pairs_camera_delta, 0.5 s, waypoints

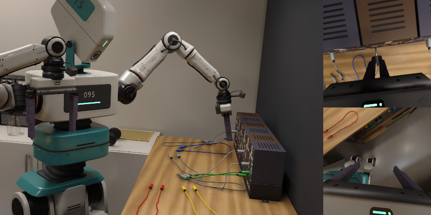R -336 72 1207, -6 98 18, -71 8 -70, 128. L 317 142 1829, 16 98 16, -10 17 -98, 13. Base. Camera 552, 6 -98 -18

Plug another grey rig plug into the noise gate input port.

R: position x=+0 y=+0 z=+0 | L: position x=+30 y=+2 z=-3 grip=-12 | base forward=+0 left=+0 turn_left=+0.0
